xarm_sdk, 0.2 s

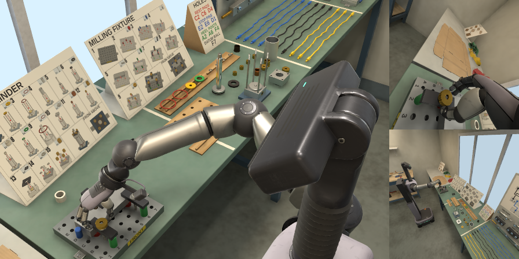R 562 14 933, 1 0 -100, 50 87 0, 35, tips 12 16 104, 20 63 105, 5 63 105, -8 34 55. Base. Camera -36 446 1819, 44 -62 -65, -82 -57 -1
arm.set_servo_cartesian([561.7, 13.7, 932.7, 179.8, 0.3, 150.2])
arm.set_gripper_position(371)
arm.move_thumb(11.8, 15.6, 104.3)
arm.move_index(19.7, 63.5, 104.9)
arm.move_middle(4.8, 63.3, 105.3)
arm.move_ring(-8.5, 33.6, 55.3)
base.move(0.0, 0.0, 0.0)

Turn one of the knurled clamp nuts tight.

arm.set_servo_cartesian([551.1, 14.3, 932.9, 179.9, 0.3, 150.2])
arm.set_gripper_position(375)
arm.move_thumb(12.2, 15.1, 104.2)
arm.move_index(19.7, 63.6, 104.9)
arm.move_middle(4.8, 63.2, 105.3)
arm.move_ring(-8.4, 33.6, 55.4)
base.move(-0.2, 0.0, 0.0)
